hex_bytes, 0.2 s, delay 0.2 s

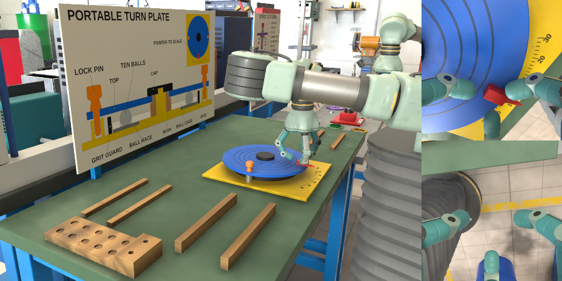R 599 254 1254, 0 100 0, 92 0 39, 54, tips 0 -35 147, 30 17 147, -30 17 147. L 251 371 953, 3 100 -2, 87 -2 50, 33, tips 0 24 132, 22 -13 133, -20 -11 132. Base. Camera 424, 0 31 95, 100 -1 0

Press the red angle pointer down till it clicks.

8008008008008008009E9800800800800800800800800800800800800800800800C78800800800800800800800800800800800800
